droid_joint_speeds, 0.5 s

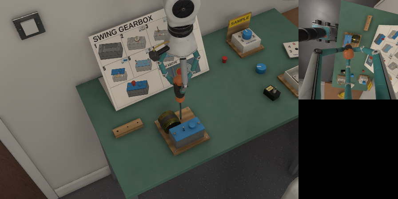R joints 100 15 -86 86 -81 98 -89, 480 66 314, 0 -1 -100, 94 -34 1, 24, tips 0 -21 198, 17 13 199, -12 7 197. Torso joints 449. Base. Camera -60 374 1055, 57 -22 -79, -44 -89 -7

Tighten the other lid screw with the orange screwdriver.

[-0.08, -0.05, 0.03, -0.03, -0.08, -0.01, -1.26, 0.94, 0.000, -0.002, 0.000, 0.000, 0.000, 0.000, 0.000, 0.000, 0.000, 0.000, 0.000, 0.000, 0.000]
